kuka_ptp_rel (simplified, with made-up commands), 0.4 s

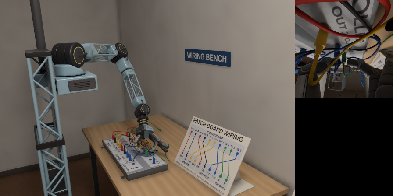R joints -43 90 -33 115 22 15 27, 426 -136 66, -23 -67 -71, 95 -32 0, 16, tips 0 -21 158, 30 121 160, 0 18 160, -30 122 159. Torso joints 824. Base. Camera -149 -1488 765, 39 89 -24, 91 -42 -5

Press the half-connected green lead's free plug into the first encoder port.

PTP_REL {A1 6.92, A2 -12.80, A3 2.88, A4 8.31, A5 -2.38, A6 -6.94, A7 -6.08}
GRIP(15.5)
SET_thumb({thumb_x 0.0, thumb_y 1.8, thumb_z -0.5})
SET_middle({middle_x 0.0, middle_y -2.2, middle_z -0.3})
